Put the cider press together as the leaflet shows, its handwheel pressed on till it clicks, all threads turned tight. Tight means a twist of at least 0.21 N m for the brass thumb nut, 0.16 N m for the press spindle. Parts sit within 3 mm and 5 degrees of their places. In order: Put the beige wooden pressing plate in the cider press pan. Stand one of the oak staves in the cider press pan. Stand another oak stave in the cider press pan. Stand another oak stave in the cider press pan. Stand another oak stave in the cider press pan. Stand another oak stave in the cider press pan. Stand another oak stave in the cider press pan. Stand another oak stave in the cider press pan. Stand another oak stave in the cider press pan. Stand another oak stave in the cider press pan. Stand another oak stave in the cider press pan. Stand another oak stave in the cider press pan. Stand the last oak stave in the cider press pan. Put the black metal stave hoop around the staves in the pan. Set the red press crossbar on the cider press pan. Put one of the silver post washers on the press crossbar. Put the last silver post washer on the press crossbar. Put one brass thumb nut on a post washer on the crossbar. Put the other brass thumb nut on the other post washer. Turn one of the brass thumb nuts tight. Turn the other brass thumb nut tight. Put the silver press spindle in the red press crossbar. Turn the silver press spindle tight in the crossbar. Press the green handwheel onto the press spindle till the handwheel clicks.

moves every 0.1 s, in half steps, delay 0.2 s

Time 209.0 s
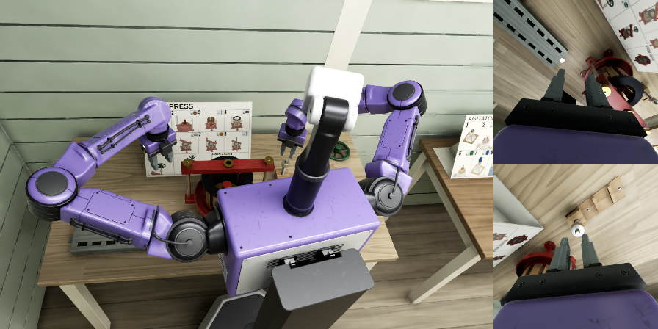C551 R557754470499600501597501474009e623657441 L450726425500600500574500568041e411664351

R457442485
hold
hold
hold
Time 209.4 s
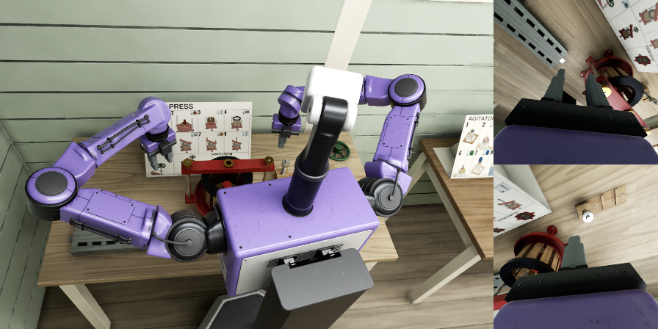C551 R549741467500600500600500496000e620650438 L450726425500600500574500568041e411664351

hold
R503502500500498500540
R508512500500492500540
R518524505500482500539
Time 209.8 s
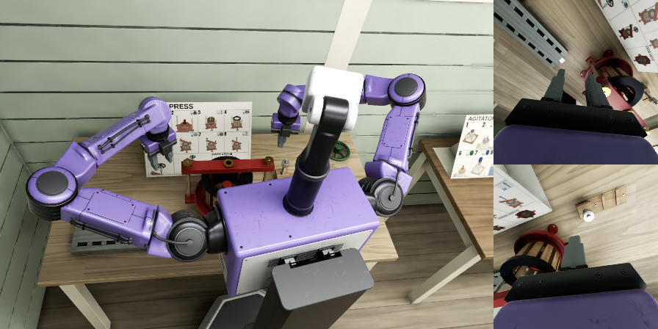C551 R549740467500600500600500497000e619650438 L450726425500600500574500568041e411664351

R532540508500470500500
R541554512500458500500
R542564510500452500500
R539572510500450500500
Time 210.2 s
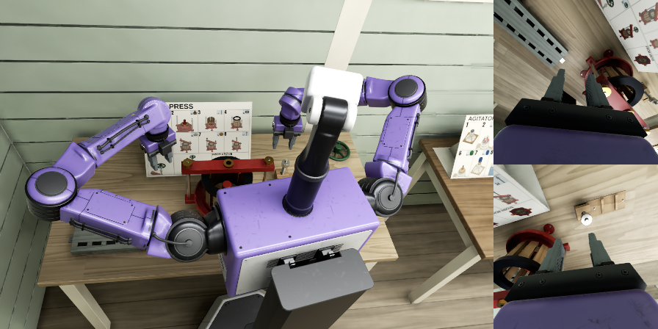C551 R552744468500600500600500507048e620651439 L450726425500600500574500568041e411664351

R529574508500450500500
R521576505501452501500
R511570503500464500500
R507560502500476500500
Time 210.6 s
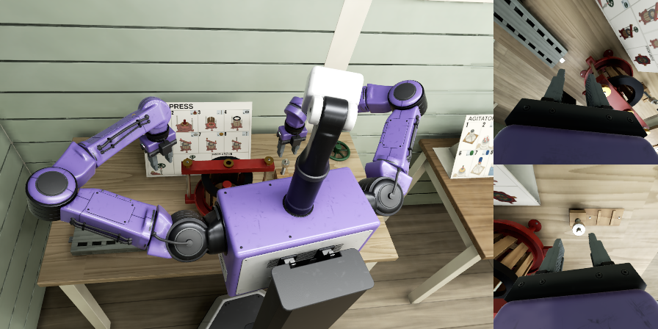C551 R558756470500600500594500534048e623656440 L450726425500600500574500568041e411664351

R503538500500488500500
hold
hold
R500502500
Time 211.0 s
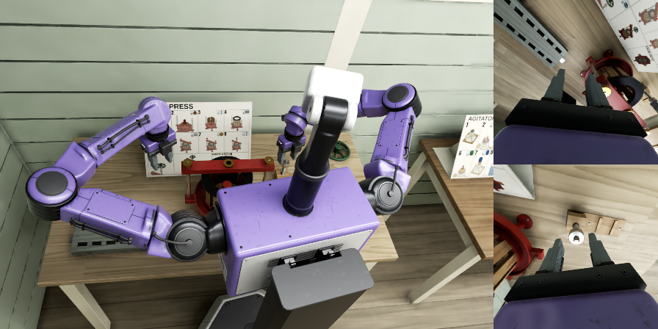C551 R559765470500600500588500547048e622661443 L450726425500600500574500568041e411664351

hold
hold
R500518500
R500536500
R501550499
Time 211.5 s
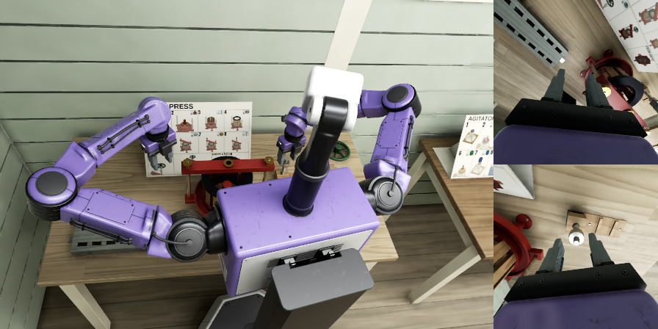C551 R559765470500600500588500547048e622661443 L450726425500600500574500568041e411664351

R501550501
R501534501
R500518500
hold
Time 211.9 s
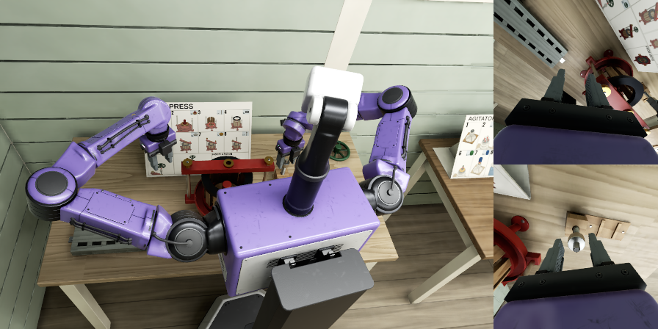C551 R559771470500600500588500547048e620665445 L450726425500600500574500568041e411664351

hold
R500500500
R500500500501500501460
R500500500501500501460
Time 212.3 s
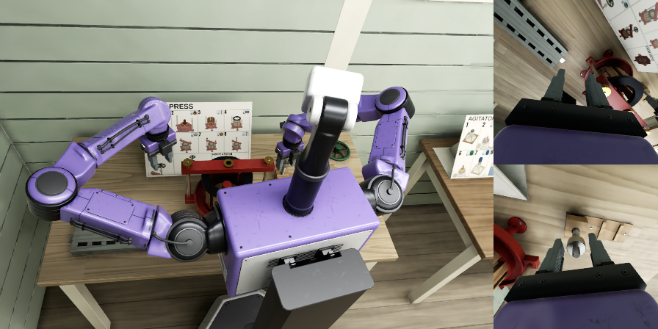C551 R559774470500600500588500547048e619666445 L450726425500600500574500568041e411664351

R500500500500500500460
R500500500500500500490
R500496500500500500490
R500474500500500500490
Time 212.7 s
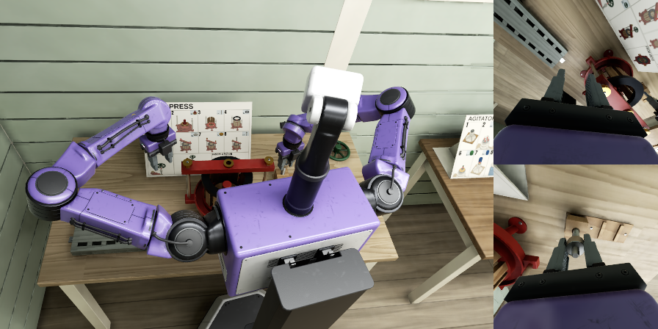C551 R559774470500600500588500547031e620666445 L450726425500600500574500568041e411664351

R500446500
R500414500500496500500
R497392497500492500500
R486382494500478500500
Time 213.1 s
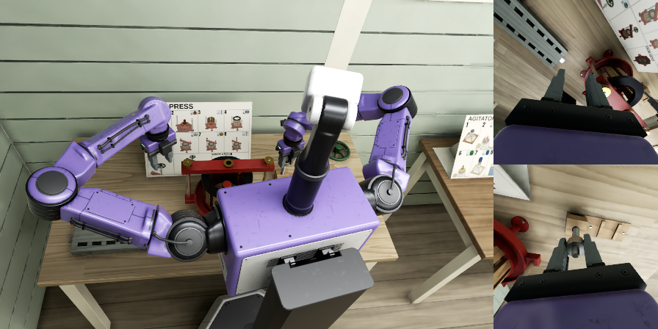C551 R559769470500600500588500547031e621665444 L450727425500600499574500568041e411664351

R472382490500466500500
R454388485499454499500
R439394480499450499500
R425402477499450499500
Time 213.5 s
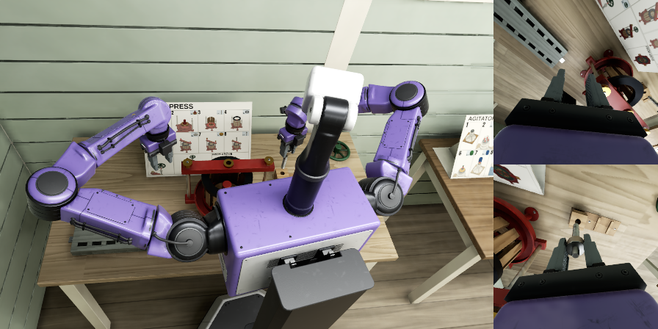C551 R557752469499600500582500558031e624656440 L450726425500600500574500568041e411664351

R415408472500450500500
R409416469500450500500
R405422468500448500500
R404426466500450500500
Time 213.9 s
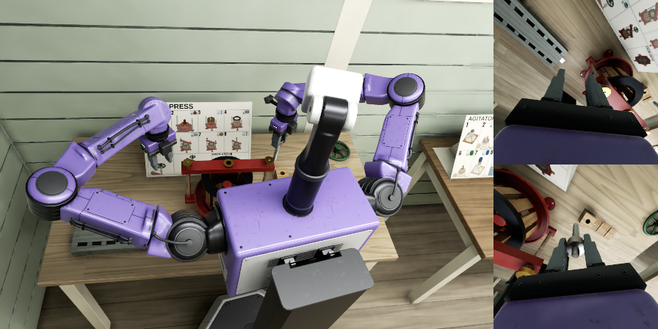C551 R545736466500600500563500578031e619649438 L450726425500600500574500568041e411664351

R402428465500450500500
R403428459499450501500e428472490
R404428455500450503500
R407428449500448503500
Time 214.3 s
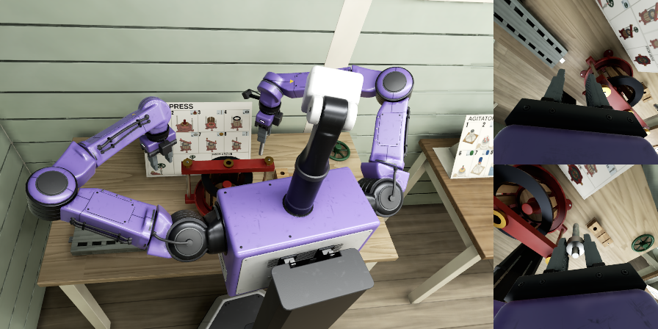C551 R530724460501600500539500592031e608645438 L450726425500600500574500568041e411664351

R413430444501450501500
R421430434500450500500
R430434423500450500500
R439444415500450500500
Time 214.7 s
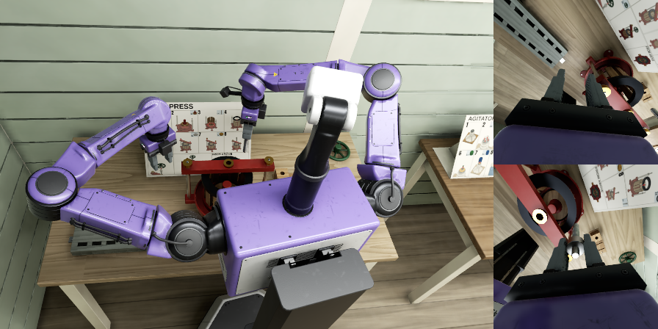C551 R515713452500600500512500599031e597641436 L450726425500600500574500568041e411664351

R446458414500452500500
R462484432500464500500
R476510457499478501500
R490520480499490501500
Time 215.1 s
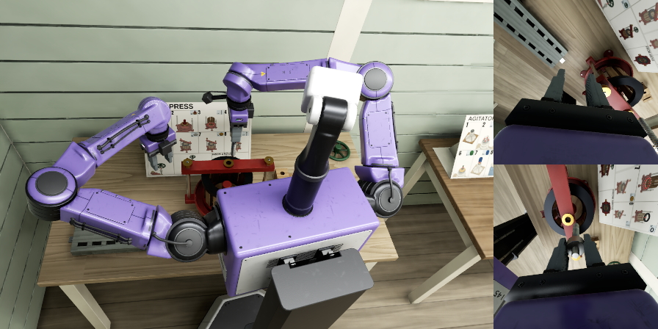C551 R505705439500600500484500599031e589637432 L450726425500600500574500568041e411664351

R497514494
R500504500500498500500
hold
hold
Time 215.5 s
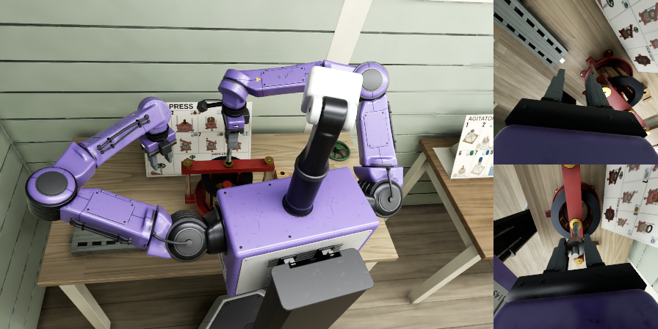C551 R503707436500600500478500597031e586638432 L450727425500600500574500568041e411664351

hold
R501502499
R501508499
R501520499
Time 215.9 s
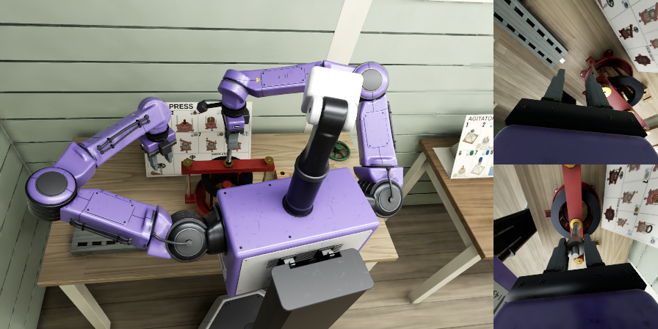C551 R503707435500600500477500597031e586638432 L450726425500600500574500568041e411664351

R500530497
R500536497
R500534500
R500522500
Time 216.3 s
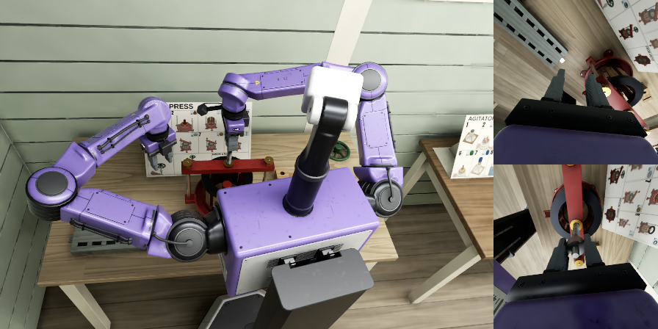C551 R503710435500600500477500597031e585639433 L450726425500600500574500568041e411664351

R500512500
hold
hold
R500502497500546500500e499492493
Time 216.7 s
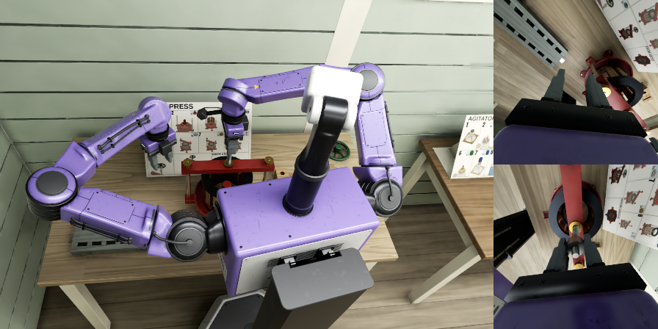C551 R503714436500600500477500597031e585640434 L450726425500600500574500568041e411664351

R500502497500590500500
R500502497500628500500
R500502497500642500500
R500502497500646500500e495482486
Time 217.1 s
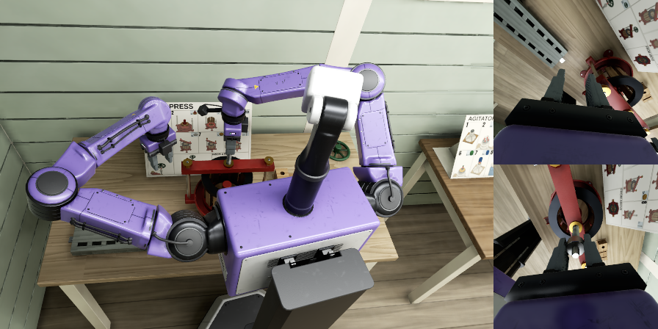C551 R503714435500600500504500600031e585640433 L450726425500600500574500568041e411664351

R500502497500648500500
R500502497500648500500
R501502499500648500500
R501502499500648500500e491480476
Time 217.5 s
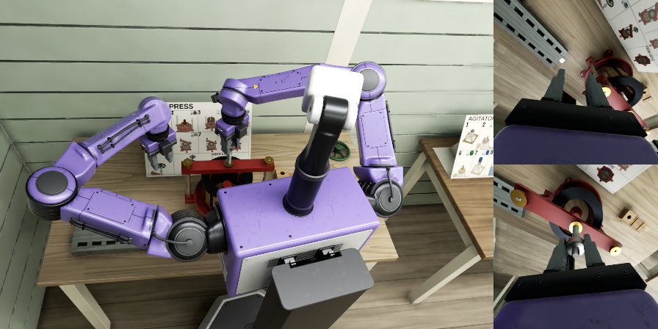C551 R503714435500600500575500567031e584637431 L450726425500600500574500568041e411663351

R501502499500648500500
R501502499500648500500
R501502499500648500500
R501502499500648500500e486478470
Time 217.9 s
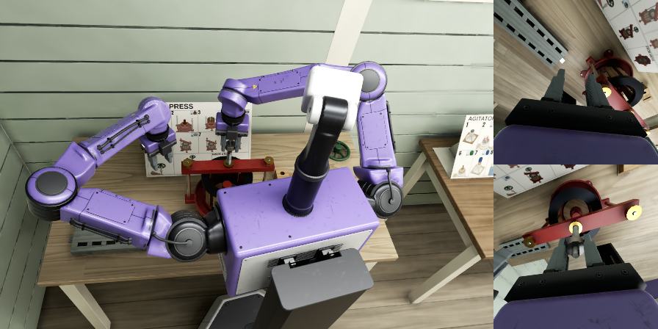C551 R503714435500600500600500492031e583634428 L450727425500600500574500568041e411664351

R503502497500648500500
R503502497499648499500
R503502497499648499500
R503502497499648499500e479476459
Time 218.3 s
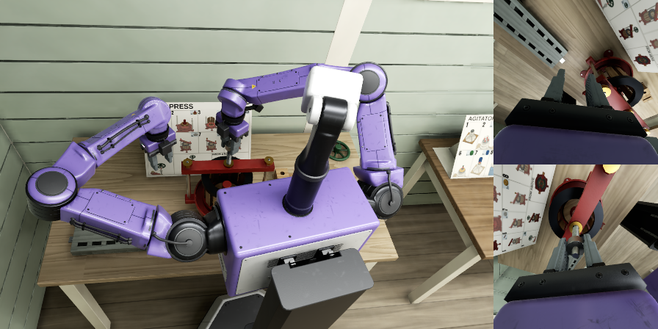C551 R503714435499600500562500422031e581631423 L450727425500600500574500568041e411664351

R503502497499642499500
R503502497499604499500
hold
hold
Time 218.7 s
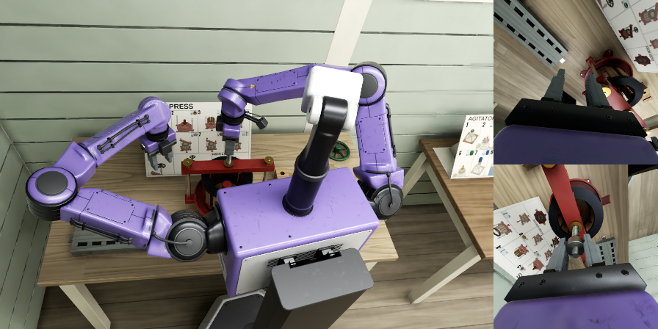C551 R503715435499600500488500401031e579627418 L450726425500600500574500568041e411664351

hold
R503502497499502499500
hold
hold
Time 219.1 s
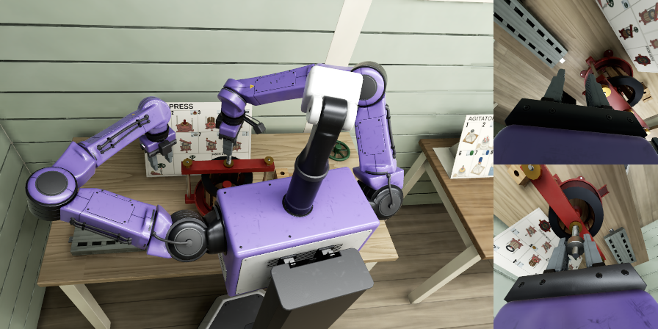C551 R503715435499600500471500404031e577626415 L450727425500600500574500568041e411664351

hold
R503504497499498499510
hold
hold
hold
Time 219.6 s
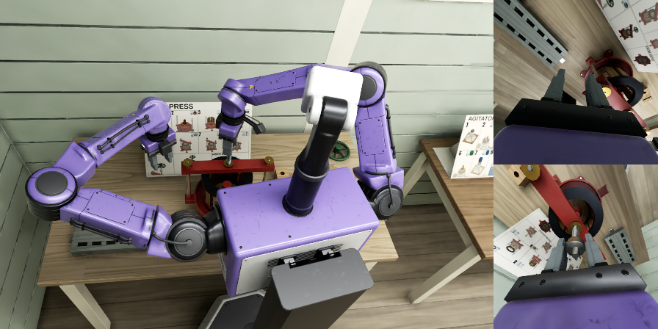C551 R503715435500600500471500404041e577626415 L450727425500600500574500568041e411664351

R500500500500476500500
R500500500500436500500
R501498499500396500500
R503498500500370500500
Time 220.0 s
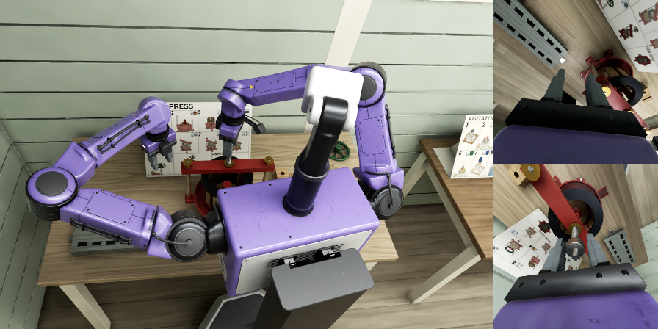C551 R503715435500600500473500404041e577626416 L450726425500600500574500568041e411664351

R501500501500360500500e515520535
R500500500500358500500
R500500500500358500500
R499500499500358500500
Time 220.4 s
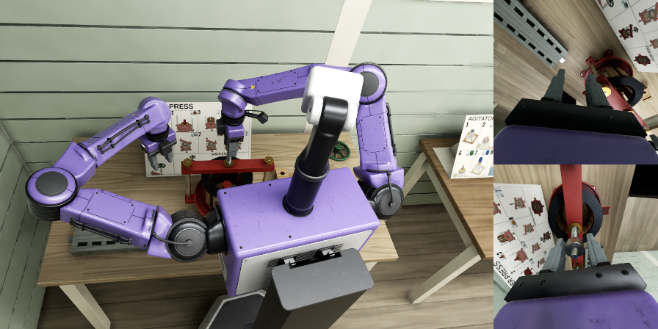C551 R503715435500600500534500406041e580629421 L450726425500600500574500568041e411664351

R500500500500358500500
R500500500500358500500
R500500500500358500500e509518522
R500500500500358500500
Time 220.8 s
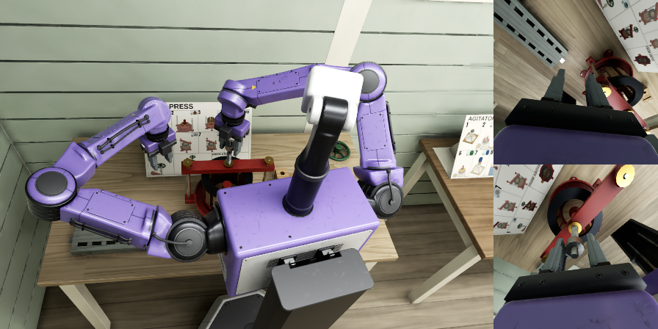C551 R503715435500600500591500458041e582633426 L450726425500600500574500568041e411664351

R500500500499358501500
R500500500499358501500
R500500500499358501500e508516514
R500500500500358500500
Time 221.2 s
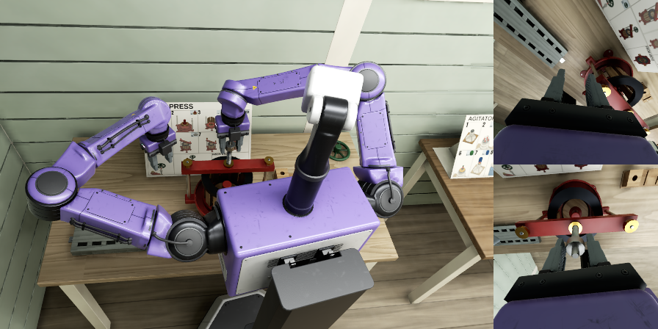C551 R503715435500600500594500534041e583636430 L450726425500600500574500568041e411664351

R500500500501358501500
R501500499500358500500
R501500499500358500500
R500500500500358500500
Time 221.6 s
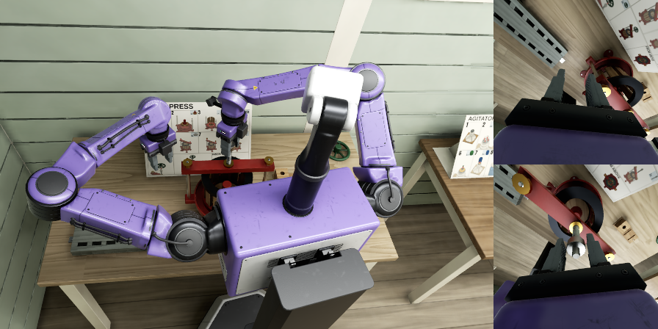C551 R503715435500600500543500591041e584638432 L450726425500600500574500568041e411664351

R500500500500358500500e504510510
R500500500500356500500
R500500500500356500500
R500500500500356500500
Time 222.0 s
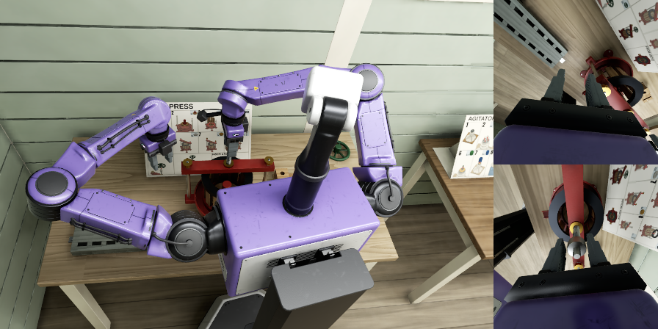C551 R503715435500600500466500594041e585641434 L450726425500600500574500568041e411664351

R500500500499358501500
R500500500500358500500
R501500499500358500500e501506504
R501500499500358500500
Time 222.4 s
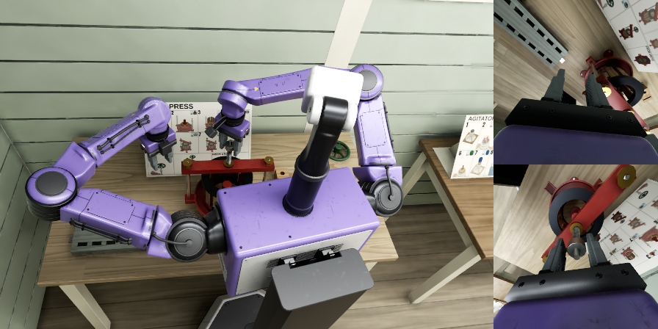C551 R503715435500600500409500542041e585643436 L450726425500600500574500568041e411664351

R500500500500382500500
R500500500500422500500
hold
hold
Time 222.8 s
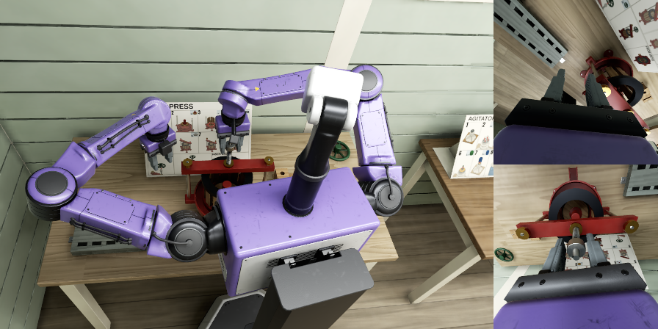C551 R503715435500600500405500468041e586644437 L450726425500600500574500568041e411664351

R500500500500498500481
hold
hold
hold
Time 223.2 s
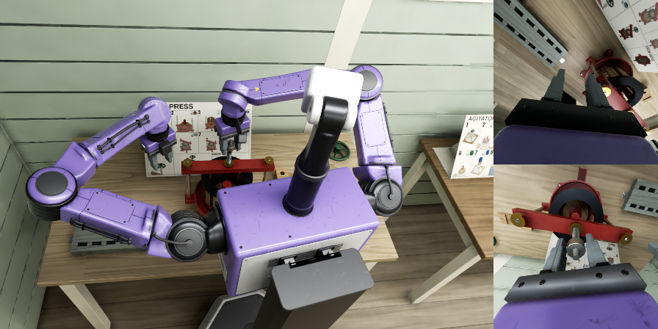C551 R503715435500600500412500453031e586644437 L450726425500600500574500568041e411664351

R500498500500524500500
R500500500500564500500
R500500500500604500500
R500500500500630500500e498488491
R501500499499640499500
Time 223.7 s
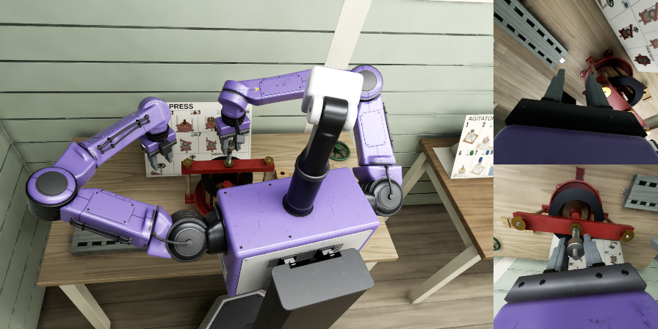C551 R503715435500600500407500463031e586644437 L450726425500600500574500568041e411664351

R503500500499642499500
R503500500499642499500
R503500500499642499500
R504500499500642500500
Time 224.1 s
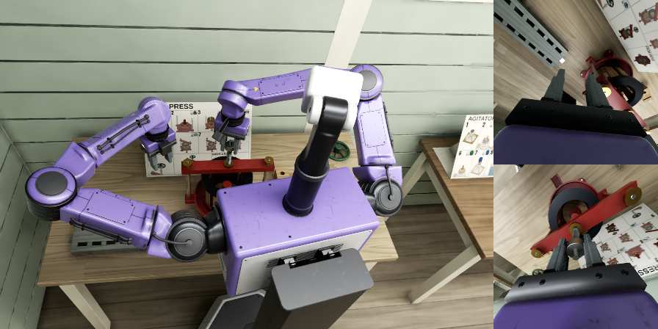C551 R503715435500600500406500534031e585643436 L450726425500600500574500568041e411664351

R504500499500644500500e498486489
R504500499499644499500
R504500499499644499500
R506498497499642499500
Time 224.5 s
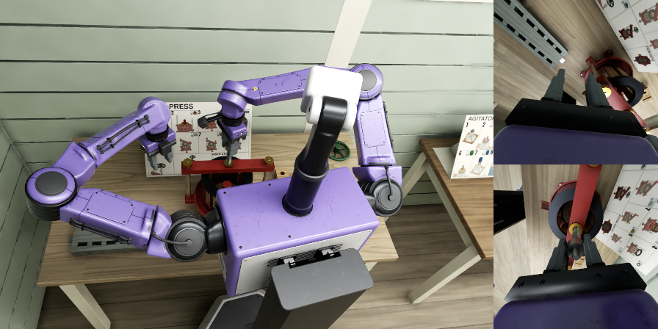C551 R503715435500600500457500590031e585641435 L450727425500600500574500568041e411664351

R506498497499642499500e496482484
R504498496500642500500
R504498496500642500500
R504498496500644500500
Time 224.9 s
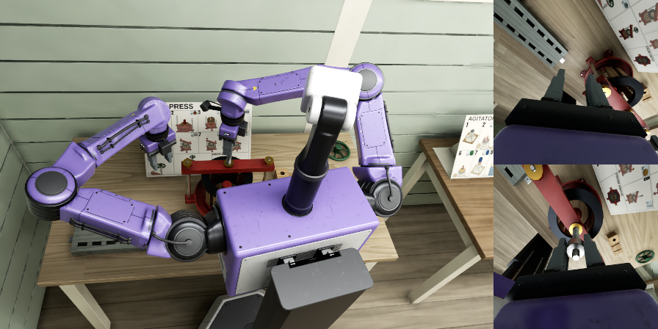C551 R502716436500600500534500594031e584639433 L450727425500600500574500568041e411664351

R504498496500644500500
R503498494500642500500e494480479
R503498494500642500500
R503498494500642500500
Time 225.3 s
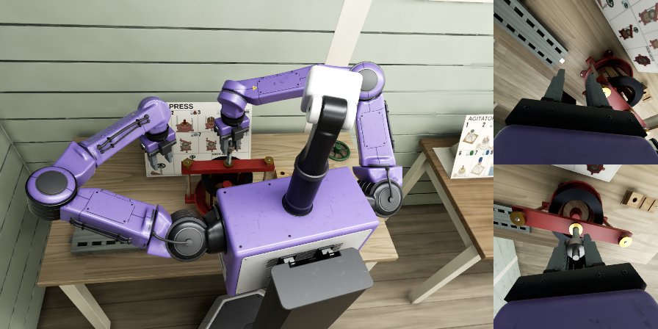C551 R503716436500600500591500542031e583637430 L450727425500600499574500568041e411664351

R502498493500642500500
R502498493500642500500e490476471
R500498494500642500500
R500498494500644500500
